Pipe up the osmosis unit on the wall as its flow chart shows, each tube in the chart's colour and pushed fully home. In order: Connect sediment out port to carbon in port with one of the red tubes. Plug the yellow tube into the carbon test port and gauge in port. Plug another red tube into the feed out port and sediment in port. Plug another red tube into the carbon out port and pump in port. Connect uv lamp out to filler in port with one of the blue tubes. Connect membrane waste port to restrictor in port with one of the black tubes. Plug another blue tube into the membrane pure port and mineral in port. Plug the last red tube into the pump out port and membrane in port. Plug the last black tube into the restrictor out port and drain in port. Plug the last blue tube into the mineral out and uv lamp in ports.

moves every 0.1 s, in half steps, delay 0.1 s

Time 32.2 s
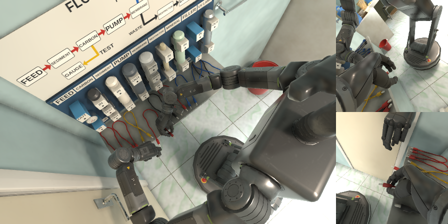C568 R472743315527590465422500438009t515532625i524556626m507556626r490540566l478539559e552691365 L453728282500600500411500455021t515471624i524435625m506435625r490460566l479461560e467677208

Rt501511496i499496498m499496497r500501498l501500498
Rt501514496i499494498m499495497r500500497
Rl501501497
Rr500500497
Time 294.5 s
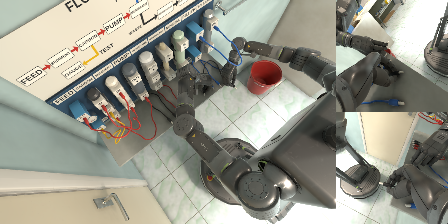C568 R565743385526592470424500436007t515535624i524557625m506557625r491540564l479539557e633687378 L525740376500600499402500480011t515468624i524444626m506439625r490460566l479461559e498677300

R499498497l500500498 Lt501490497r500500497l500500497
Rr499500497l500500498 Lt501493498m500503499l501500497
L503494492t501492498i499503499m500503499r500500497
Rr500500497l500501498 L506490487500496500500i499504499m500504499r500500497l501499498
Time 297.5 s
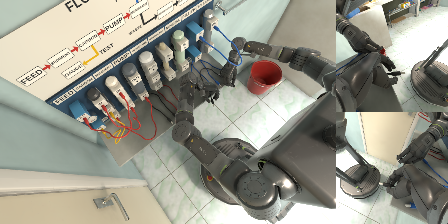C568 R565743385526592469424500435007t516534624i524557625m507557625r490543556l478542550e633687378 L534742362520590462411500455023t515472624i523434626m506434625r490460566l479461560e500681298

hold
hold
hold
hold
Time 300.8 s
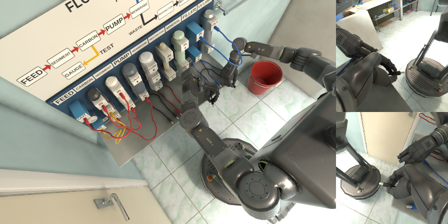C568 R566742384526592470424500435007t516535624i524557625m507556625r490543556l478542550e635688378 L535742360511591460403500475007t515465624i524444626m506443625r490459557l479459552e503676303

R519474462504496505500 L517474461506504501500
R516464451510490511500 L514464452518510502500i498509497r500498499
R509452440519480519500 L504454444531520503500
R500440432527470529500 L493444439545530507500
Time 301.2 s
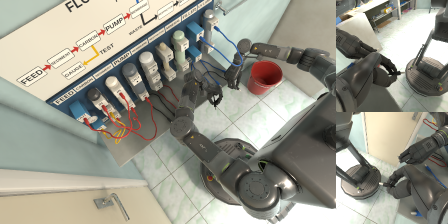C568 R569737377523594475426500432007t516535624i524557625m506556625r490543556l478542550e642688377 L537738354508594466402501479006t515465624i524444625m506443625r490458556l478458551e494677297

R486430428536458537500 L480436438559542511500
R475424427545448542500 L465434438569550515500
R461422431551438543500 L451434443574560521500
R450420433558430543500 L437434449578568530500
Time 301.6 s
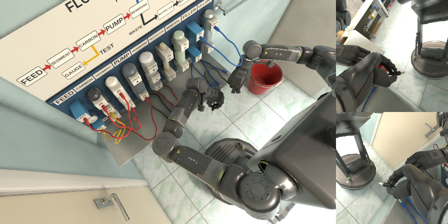C568 R564723364498600508453506412007t516535624i524557625m506556625r490543556l478542550e648684377 L531725343494599512401492511006t515465624i524444626m506443625r490457556l478458551e474670276

R440418434563422542500 L430434454580574538500
R437414435567416540500 L424434455577578546500
R434412435570410535500 L420432455573582553500
R432410436574406529500 L419430456567582559500
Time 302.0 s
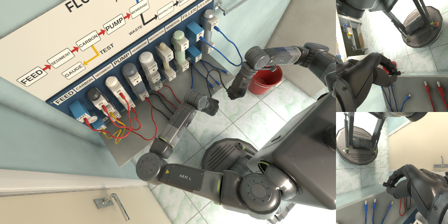C568 R551707353460584538498540408007t517535624i524557625m506556625r490543556l478542550e634682382 L516712337487576564424452543006t515465624i524444626m506443625r490457556l478458551e464662256

R432408436576406522500 L418430461560580563500
R434410440574408513500 L421434467551576565500
R436412444572410505500t501516494m499493496e352402514 L421438479544570565500
R439414447570414501500e368352514 L418442496536562563500
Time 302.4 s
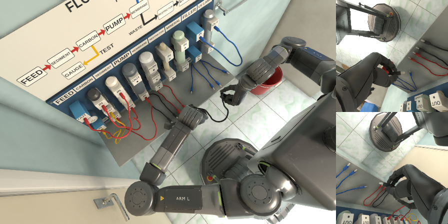C568 R536689342427558537537578451007t516535624i524557625m506556625r490543556l478542550e606671385 L501698332502545589476413544006t515465624i524444626m506443625r490457556l478458551e461653234

R443420452564422495500e390316509 L416450518528550557500
R446426462559430492500e411312492 L415456539521542549500
R448434477551440487500e431354478 L421468554514530537500
R446444497541450488500e458396476 L429480564508518521500
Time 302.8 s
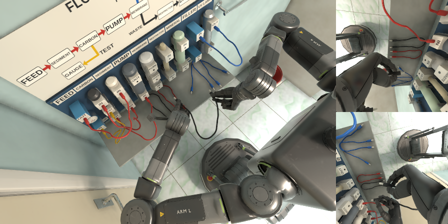C568 R525675333416550521552585506006t516535624i524557625m506556625r490543556l478542550e588638384 L485690337516533593517406531006t515465624i524444626m506443625r490457556l478458551e461648228

R441456520531462489500e482420484 L440490569503508511500
R439470545520474494500e503444495 L449494570
R439482563511486497500e514474504 L460496560
R442492574e516496508 L469498546
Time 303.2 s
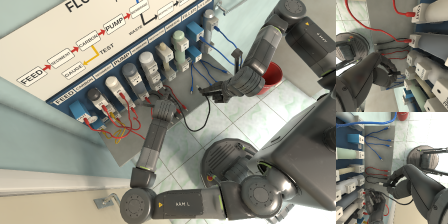C568 R514669338416552513553580529006t516535624i524557625m506556625r490543556l478542550e586628382 L475689349518533593522407529006t515465624i524444626m506443625r490457556l478458551e460649235

R442496582e515508510 L479496529
R441496583 L492496514
R442496582
R444498578 L503498499
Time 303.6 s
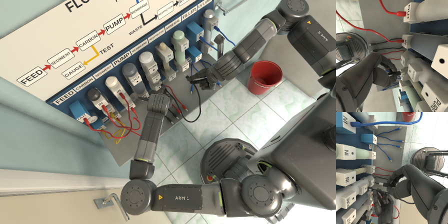C568 R501668355416552512553579530006t516535624i524557625m506556625r490543556l478542550e589629384 L471689354518533593522407529006t515465624i524444626m506443625r490457556l478458551e460649241

R453498567 L503498499
R461498558502500501500
R473498542
R485498524
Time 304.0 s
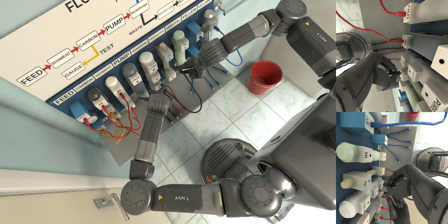C568 R492669367415552512553579530006t516535624i524557625m506556625r490543556l478542550e588630384 L471689354518533593522407529006t515465624i524444626m506443625r490457556l478458551e460649241

R495498511500500500500
hold
hold
hold
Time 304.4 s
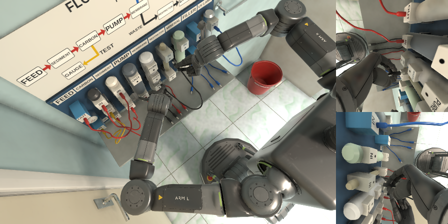C568 R491669369416552512553579530006t516535624i524557625m506556625r490543556l478542550e588630384 L471689354518533593522407529006t515465624i524444626m506443625r490457556l478458551e460649241

hold
hold
R504498500 L506498501
R506498501
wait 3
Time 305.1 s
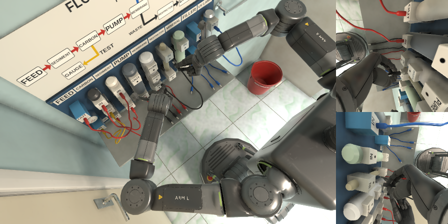C568 R492669369415552512553579530006t516535624i524557625m506556625r490543556l478542550e588630384 L472689354518533593522407529006t515465624i524444626m506443625r490457556l478458551e460649241

R502496501502500501500t501518494m500491496 L501496503t501482494i497510496m500509496
R500496504t501519493i498489496m500490495 L500496504t502480493i497511496
R497496508t502520493 L495496508499498497500m499510496
R494496513502500501500m499489495 L494498510m499510495
R492496514i497489496 L492498514499498497500
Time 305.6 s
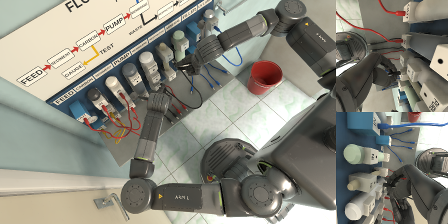C568 R491668370415552513553579531006t516536624i525556625m507556625r490543556l478542550e588630384 L471689356517533593520407529006t516465624i524444626m506443625r490457556l478458551e460649242

R490498515 L492498516
R490498515 L492496516
R493498515 L492496514
R495498511 L494496510
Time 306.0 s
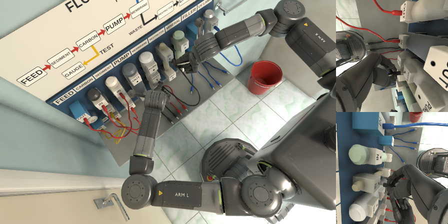C568 R489668373415551513553579532006t516536624i524556626m506556626r490543556l478542550e587630383 L469689358517533593520407530006t516465624i524444626m507443625r490457556l478458551e460649244

R497498508 L496498507
hold
hold
hold
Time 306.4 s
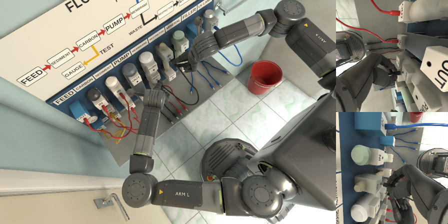C568 R488668374415551513553579532006t516536624i524556626m506556626r490543556l478542550e587630383 L468688359517533593520407530006t516465624i524444626m507443625r490457556l478458551e460649246

R497498505t502524491i497487495m499487494 L499498506t502477491i497513495m499511495
R495496508t502524490m499487493 L496496510i497513494m499512494
R493496512t503524490 L494496513t502476490
R490496515t503524490m501486493 L491494518
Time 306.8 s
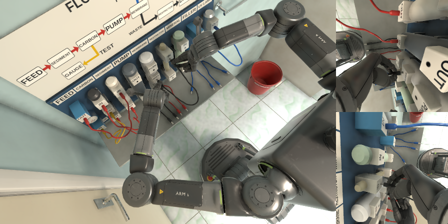C568 R487668374415552513553579532005t515536624i524556626m504556626r490543556l478542550e586630383 L468689360518533593520407530006t515465624i523444626m506443625r490457556l478458551e460649246

R488498519 L490496520
R488498519 L491498518
R492498514 L492496514
hold
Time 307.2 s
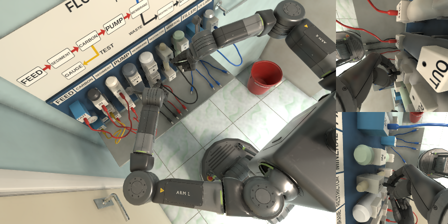C568 R487668375415552513553579532005t516536624i524556626m507556626r490543556l478542550e586631383 L467688361518534593520407530006t515464624i523444625m506443625r490457556l478458551e460650248

hold
hold
R495498508t503531486i496483493m498483491l500500501 L495498511t503471487i497516493m499515492
R499498506t505538480i495479490m497480488r500500501 L497498508
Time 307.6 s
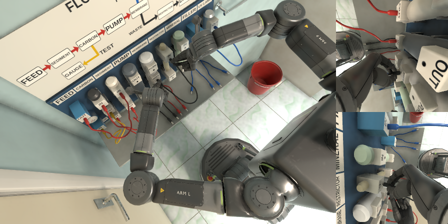C568 R487668375415552513553579532005t516536624i523557626m506556626r490543556l478542551e585630383 L467688361518534592520407530006t515464624i524444625m507443625r490457556l478458551e460650248

R501498503t503528487i497485494m499486492r500499502l501499502 L499498506t501490497i499505498m499505498
R504498498499502502500t501508496i499498498m501499497r500499503l501498505 L501496503502498501500t499500500i500499500m499500500
R503498495500512504500t499494500i499507499m500507499r500498508l501497506 L503496502502488497500t500501500i499498500m499499500e499494494
R504500490497526508500t499491501i500508500m500508500l500499506 L510498499503476492500t500502500i499498500m500498500
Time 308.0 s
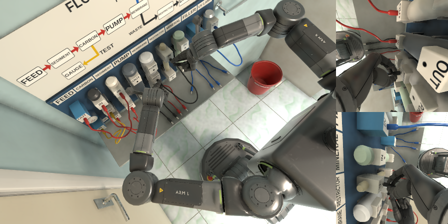C568 R487668375415551514553579531007t516537623i524558626m506558625r490542559l479540554e586630383 L467688361517533593519407530008t515466624i524442626m507442625r490457556l478458551e460649247

R506502483494546513500t499491501i499508500m500507500 L517498496503458483500t500502500i500498500m499498500
R508502476492562521500i499504500r500500502l500500502 L524498492505444477500t500505500i500493500m499495500r500501501l500501501
R507502474491572525500t500499500i500501500m500501500r500500502 L528498489507434474500t500505500m499495500r500501502l500501504
R506502475493570526500t500505500i500498500m500497500 L527496491509434475500t500497500i500504500m500504500r500503510l501502509
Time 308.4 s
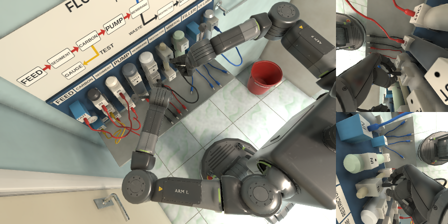C568 R487668373420542543550586507023t515528624i523566625m506566625r490541565l478539559e580631380 L469688360489530595496405530019t515471624i523436625m506437625r490458557l478459552e460650248

R504502482493558522500t500506500i500496500m500496500 L521498492509446478500i500505500m500505500r500502509l501502507
R504500486496542518500i500496500m500495500 L517498496508460484500i500506500m500506500
R501498494498524511500t500504500i500496500m500495500 L511498497504478490500t500496500i500506500m500506500l500500501
Rt500504500i500496500m500495500 Lt500496500m500506500
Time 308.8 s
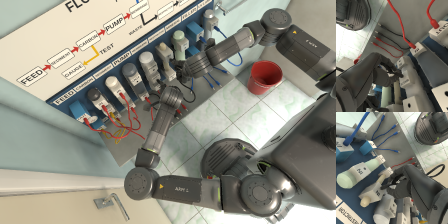C568 R488668371432535564539592491012t515534624i524561625m506561625r490540566l478539559e575633376 L471688359466528590478405521007t515466624i524443626m506443626r490460566l479461559e461653250

R503498499499502502500t500504500i500496500m500495500 L503498499t500496500i500506499m500506499
R503498499t500504500i500495500m500495500 L502498501t500496500i500507499m500506499
Rt500504500i500495500m500495500 Lt500501500i500502500m500505500
R501498503t500504500i500495500m500494500 L501498503m500505500
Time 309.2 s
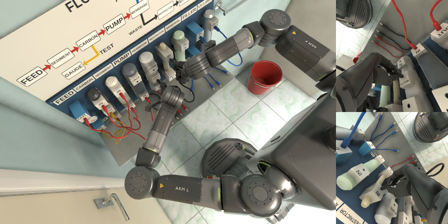C568 R488668371432535565538592491003t515538625i524556625m506556626r490540566l478539559e575633376 L471688358465529589477405522001t515464625i525447626m506449626r490460566l479461560e461653250

R499498506t499500500i500495500m500493499 L497498505t501490497i498506498m500504498r500500499l500500499
R496498510t500499500i500495500m500492499 L495498508
R497498512i500494499m500497498 L492498509r500499498l500500498
R498498515t501509497i499496498m499493496r500500499 L489498510
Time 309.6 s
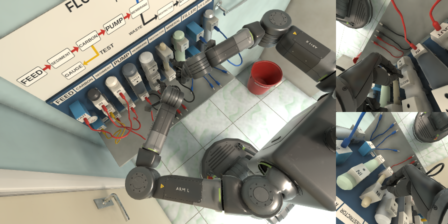C568 R488668371432535564539592490000t515537625i524551626m507553627r490540566l478539559e575633376 L470688359465529589477405522000t514463624i524447626m507450625r490460565l479461558e461653251

R498498515t501510497l501500499 L489498510m499503498
Rr500500498
Rr500500498
Rl500501499
hold
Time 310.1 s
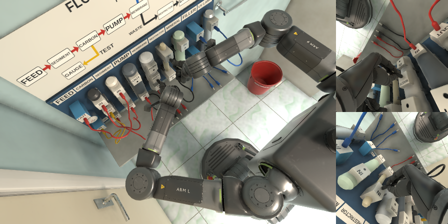C568 R488668371432535564538592491000t514539624i524551625m506553626r490541564l479539558e575633376 L470688359466529589477405522000t513462624i524447626m506450625r490459564l479461558e461653251

R499498513
R499498516r500500499 L489498510
R496496521 L485498512
R494496529 L479498518
R488496535 L477498526
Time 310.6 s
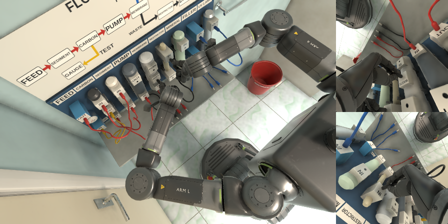C568 R488668372432535564538592491000t514540624i524551625m506553626r490541564l479540558e576633376 L469688358466529589477405522000t513461624i524447626m506450625r490459564l479461557e461653251

R481500542 L473498532e501492517
R477502545 L472500537
R476502549 L469500538
R478502547
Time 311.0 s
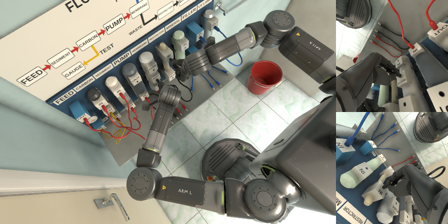C568 R487667373432536564539592490000t514542623i525553626m506554626r490541564l479540558e575633376 L468688360466529589477405522000t513459623i525446627m506450625r490459564l479461557e461652253

L474500531
hold
hold
R489502529 L482500522
